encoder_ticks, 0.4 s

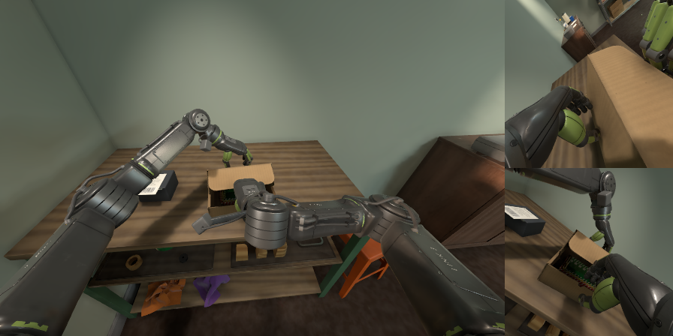R joints 72 17 -75 129 22 -104 81, 429 32 138, 34 11 -94, 92 17 35, 31, tips 15 24 124, 21 70 126, 4 69 125, -13 71 122, -27 73 110. L joints 79 19 -58 59 91 -77 -43, 608 52 129, 4 -5 -100, -23 97 -5, 42, tips 15 -18 125, 21 -75 125, 4 -75 125, -12 -76 121, -27 -78 110. Torso joints 350. Base. Head 0 37. Camera 110 0 512, 79 0 -61, 0 -100 0
2868,2243,1191,3513,2297,870,2964,31,15,24,124,21,70,126,4,69,125,-13,71,122,-27,73,110,2943,2262,1389,2722,3081,1177,1562,42,15,-18,125,21,-75,125,4,-75,125,-12,-76,121,-27,-78,110,350,0,0,2048,2048,2472

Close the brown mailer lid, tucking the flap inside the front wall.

2835,2261,1128,3494,2178,932,2979,32,15,23,125,22,70,126,4,70,126,-12,71,122,-27,73,110,2943,2261,1389,2721,3081,1176,1562,42,15,-19,125,21,-76,125,4,-75,125,-12,-76,121,-27,-78,110,350,0,0,2048,2047,2471
